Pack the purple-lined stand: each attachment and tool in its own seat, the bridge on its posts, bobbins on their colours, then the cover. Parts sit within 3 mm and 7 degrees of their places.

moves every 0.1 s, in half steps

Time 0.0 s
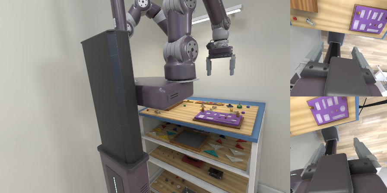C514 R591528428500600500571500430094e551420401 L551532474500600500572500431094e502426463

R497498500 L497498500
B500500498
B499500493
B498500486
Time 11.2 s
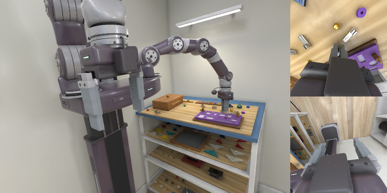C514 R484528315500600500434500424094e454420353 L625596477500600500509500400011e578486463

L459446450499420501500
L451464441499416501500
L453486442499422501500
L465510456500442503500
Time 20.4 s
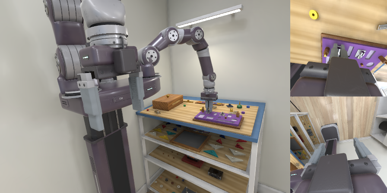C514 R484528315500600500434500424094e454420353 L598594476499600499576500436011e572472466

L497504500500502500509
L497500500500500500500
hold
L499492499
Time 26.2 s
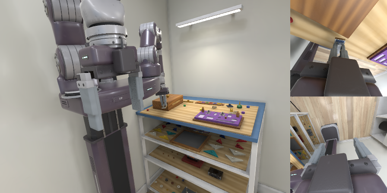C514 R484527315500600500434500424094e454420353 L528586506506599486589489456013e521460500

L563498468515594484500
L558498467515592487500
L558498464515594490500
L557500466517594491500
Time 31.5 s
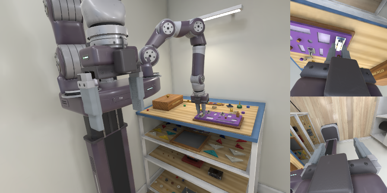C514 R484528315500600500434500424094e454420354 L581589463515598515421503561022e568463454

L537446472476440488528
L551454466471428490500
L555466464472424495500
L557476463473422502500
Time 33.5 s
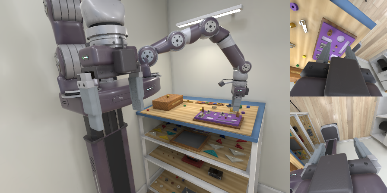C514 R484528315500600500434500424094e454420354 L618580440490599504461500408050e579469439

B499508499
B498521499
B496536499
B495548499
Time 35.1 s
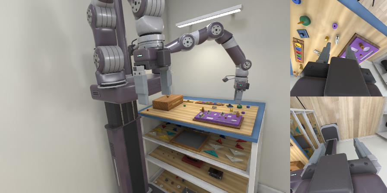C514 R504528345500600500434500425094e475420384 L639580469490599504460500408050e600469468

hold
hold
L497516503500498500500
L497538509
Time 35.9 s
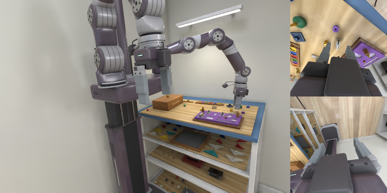C514 R504528345500600500434500425094e475420384 L639590470490599504462500408050e602477468

hold
hold
L497498500
hold
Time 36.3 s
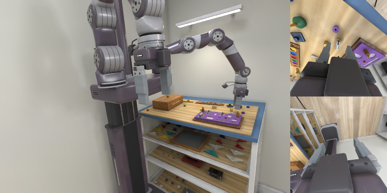C514 R504528345500600500434500425094e475420384 L639590470490599504462500408050e602477468

L497500500500500500478
L497516500500498500500
L499534501
L499540501
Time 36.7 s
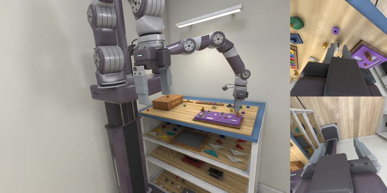C514 R504528345500600500434500425094e475420384 L639595470490599504463500407028e603481468

L499534501
L497518500
hold
hold
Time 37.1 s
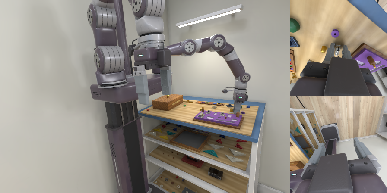C514 R504528345500600500434500425094e475420384 L639599470490599504463500407028e604485469

L497496500500500500479
hold
hold
hold
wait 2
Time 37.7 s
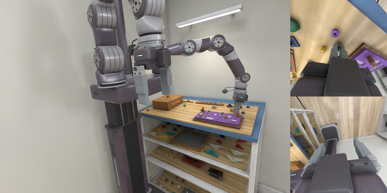C514 R504528345500600500434500425094e475420384 L639599470490599504463500407011e604485469

L489474500499484499500
L476450499500464497500
L450442497500438497500
L425450498499418499500
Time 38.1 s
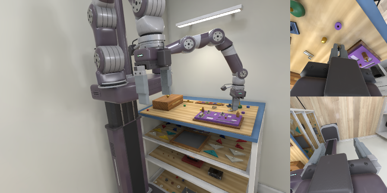C514 R504528345500600500434500425094e475420384 L635591470491600502486501401011e602475469

L414460499499406499500
L409472497499402501500
L409484497497406503500
L416494498497418503500
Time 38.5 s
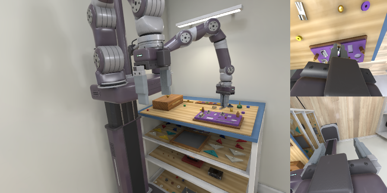C514 R504528345500600500434500425094e475420384 L617585469493600495552500414011e597462471

L431504498497440503500
L449512499497460503500
L472510501499480501500
L490504502
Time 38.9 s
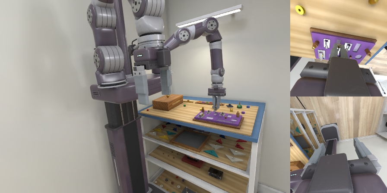C514 R504528345500600500434500425094e475420384 L606587469494599492576500435011e595461473

L497500500
hold
hold
L497506500
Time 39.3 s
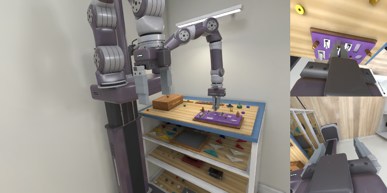C514 R504528345500600500434500425094e475420384 L606588469494599492576500436011e596461473

L497514500501500501500
L497518500
L499518499
L499512499
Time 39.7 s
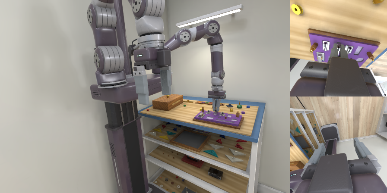C514 R504528345500600500434500425094e475420384 L606592469493599492576501436011e597465473

L499506501
L499504501
L497506500
hold
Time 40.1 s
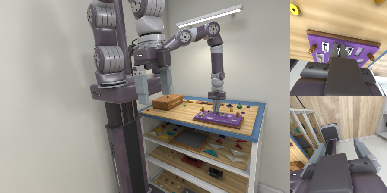C514 R504528345500600500434500425094e475420384 L606593469493599492576501436011e598467473

L497500500
hold
hold
L499500501
L499504501500500500510
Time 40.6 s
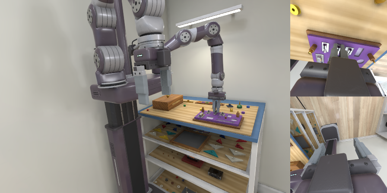C514 R504528345500600500434500425094e475420384 L606594469493599492576501436011e598467473

L497504500500500500509
hold
hold
hold
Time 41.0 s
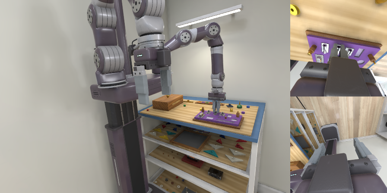C514 R504528345500600500434500425094e475420384 L606594469493599492576501436011e598468473

hold
L499494501
L500478508500504500500
L504462523501506499500
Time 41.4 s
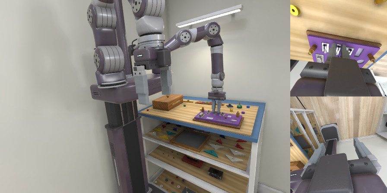C514 R504528344500600500434500425094e475420384 L606593469492599493576501435020e598466473

L516458553503512494500
L525464584504518493500
L534478604505522494500
L535492609508524494530
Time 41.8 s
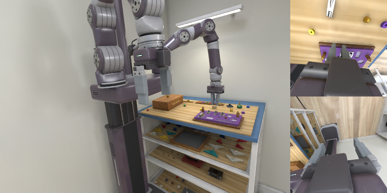C514 R504528345500600500434500425094e475420384 L612586484496600495568499426020e595461484

L533502602508522494500
L528506587507518496500
L518518560506512497500
L510524534
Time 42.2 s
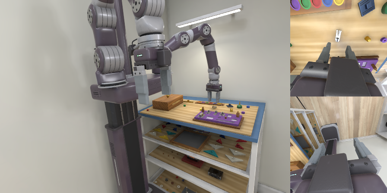C514 R504527345500600500434500425094e475420384 L617588502498600499558500418050e594464494

L503518514503502497500
L499508504
hold
hold
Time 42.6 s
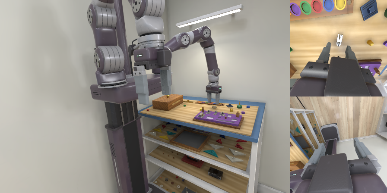C514 R504528345500600500434500425094e475420384 L618590504500600500557501418050e595467495

hold
L499518499500500500478
L499536499
L497542497500498500500
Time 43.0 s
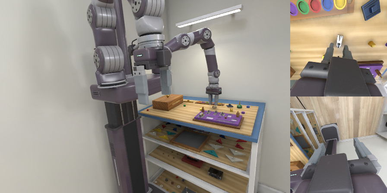C514 R504528345500600500434500425094e475420384 L618594504499600500557501418028e596471496

L499532499
L497518500
hold
hold
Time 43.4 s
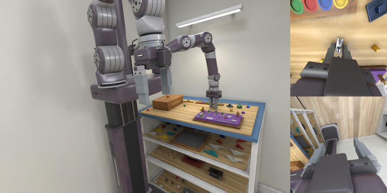C514 R504528345500600500434500425094e475420384 L618599504499600500558501418028e597475496

L497498500500500500479
L499498499
hold
hold
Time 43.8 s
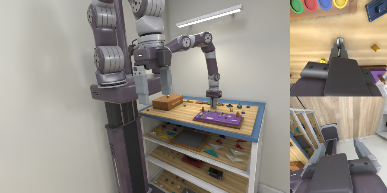C514 R504528345500600500434500425094e475420384 L618599504499600500558501418011e597475496

hold
hold
L497478494499516499504
L497460486499536499500
L498452470500560500500
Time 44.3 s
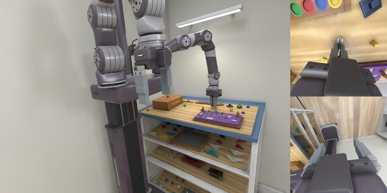C514 R504528345500600500434500425094e475420384 L618597503500600500551500414011e596471495

L499458455501578501500
L501466446500590500500
L501474443499594501500
L500482445499594501500
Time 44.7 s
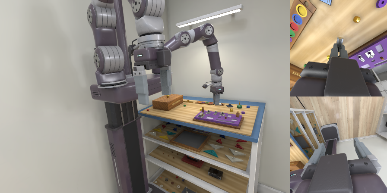C514 R504528345500600500434500425094e475420384 L619588492499600500488500401011e596465487

L500488448500594500500
L500492448499594499500
L500492448500594500500
L500494448500594500500
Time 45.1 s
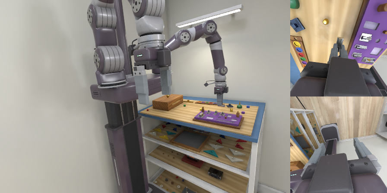C514 R504528345500600500434500425094e475420384 L619587481500600501428500431011e596463478

L500496448499594501500
L500498448499594501500
L501498446499594499500
L500498442499594499500
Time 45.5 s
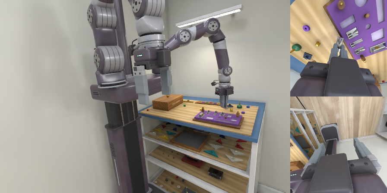C514 R504528345500600500434500425094e475420384 L620587470499600501400499493011e597463470

L499498439500592500500
L500502442500584500500
L500510448497572500500
L500518462497554500500
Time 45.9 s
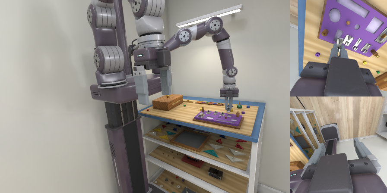C514 R504528344500600500434500425094e475420384 L621588458499600501414499551011e596464461

L499522477500536500500
L498516490500518500500
L497508497
hold
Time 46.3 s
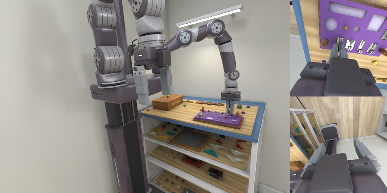C514 R504528345500600500434500425094e475420384 L621591455499600501424499565011e597468458

hold
hold
L497502500500500497500
L497506500
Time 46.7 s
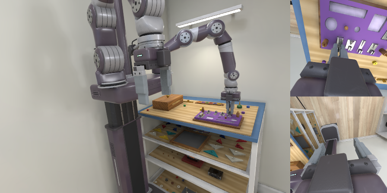C514 R504528345500600500434500425094e475420384 L621592455500600500424500565011e597468458

L499506501
L499504501
L497504500
L497506500
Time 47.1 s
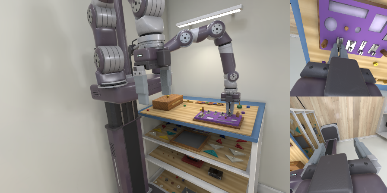C514 R504528345500600500434500425094e475420384 L621593455500600500424500565011e598469458

hold
hold
hold
L497498500
L499496501
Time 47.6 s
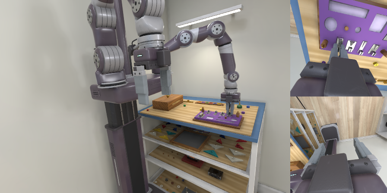C514 R504528345500600500434500425094e475420384 L621593455500600500424500565011e598469458

hold
hold
L499500501
L499502501
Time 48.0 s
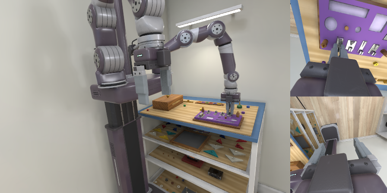C514 R504528345500600500434500425094e475420384 L621593455500600500424500565011e598469458

hold
hold
hold
L497502500
